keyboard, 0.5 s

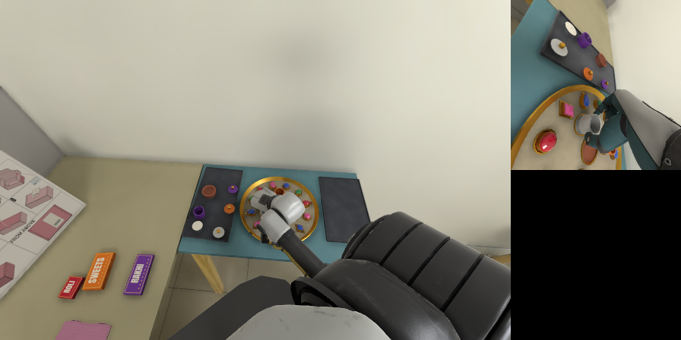R 34 724 415, 20 94 29, -82 0 57, 21, tips 15 21 124, 15 70 125, 7 45 63, -10 43 56, -22 42 51. Base. Head -36 50. Camera 1547, 0 77 64, 100 0 0

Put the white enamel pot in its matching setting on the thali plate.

> d1 f10 w2 x15
